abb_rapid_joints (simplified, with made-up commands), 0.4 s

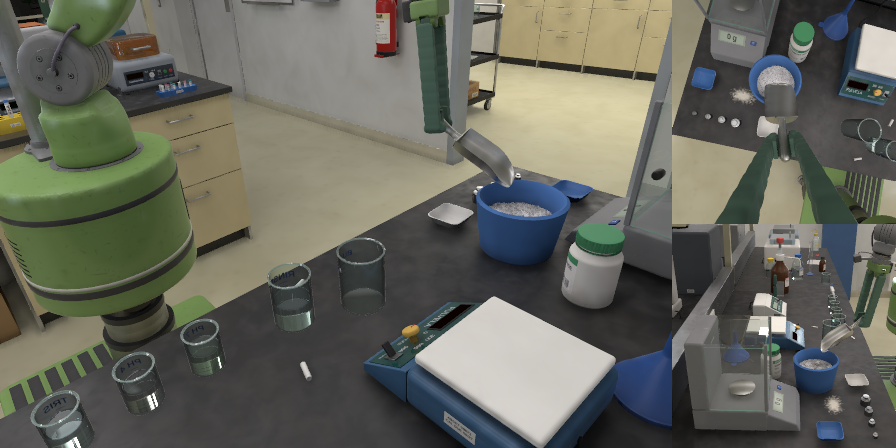R joints 36 39 77 -9 60 -142, 593 -435 247, -2 -16 -99, -93 -35 8, 18. Torso joints 114. Camera -141 -1017 547, 54 68 -49, 76 -65 -7
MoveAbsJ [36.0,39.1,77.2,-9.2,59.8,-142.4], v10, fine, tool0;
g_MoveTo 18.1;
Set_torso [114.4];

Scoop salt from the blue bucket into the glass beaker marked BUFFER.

MoveAbsJ [37.2,44.4,68.6,-7.2,66.6,-146.3], v100, fine, tool0;
g_MoveTo 0.0;
